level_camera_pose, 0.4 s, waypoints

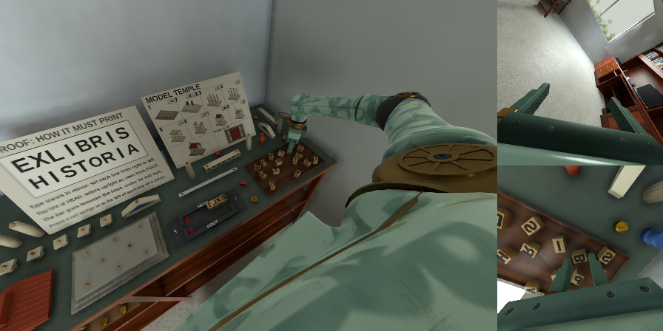R 194 539 544, 1 100 -1, 30 1 95, 32. L -239 754 -382, 29 25 -92, -66 -65 -38, 110. Base. Head -38 51. Camera 1380, 0 78 63, 100 0 0
R548635386501600499530501595032 L440688155529525408434435462110 B500500500 E500500

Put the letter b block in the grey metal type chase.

R549638386501600499531501595032
